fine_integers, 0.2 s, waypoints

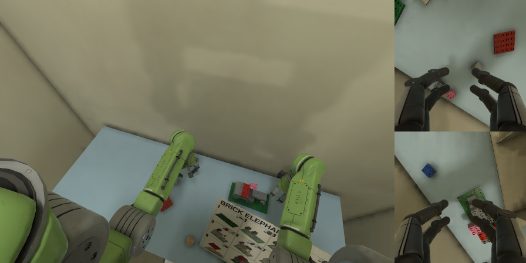R 405 -303 141, 2 -3 -100, -80 60 -3, 42, tips 18 -29 146, 18 29 146, -18 29 146, -18 -28 146. L 434 125 127, 0 0 -100, -49 87 0, 40, tips 19 28 146, 18 -28 146, -18 -27 146, -18 28 146. Base. Camera 105 12 927, 57 10 -82, 17 -99 0
40509,-30297,14061,-14063,28042,-476,4164,1842,-2879,14628,1842,2885,14636,-1842,2856,14640,-1842,-2833,14620,43364,12481,12673,7988,-30342,25,3958,1875,2752,14625,1842,-2806,14634,-1842,-2743,14640,-1842,2763,14621,0,0,0

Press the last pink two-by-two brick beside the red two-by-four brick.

40470,-30300,14078,-14059,28035,-473,4179,1842,-2888,14626,1842,2896,14630,-1842,2867,14634,-1842,-2844,14614,43325,12497,12686,7990,-30348,27,3954,1879,2759,14623,1842,-2857,14635,-1842,-2742,14634,-1842,2780,14618,-698,289,1129
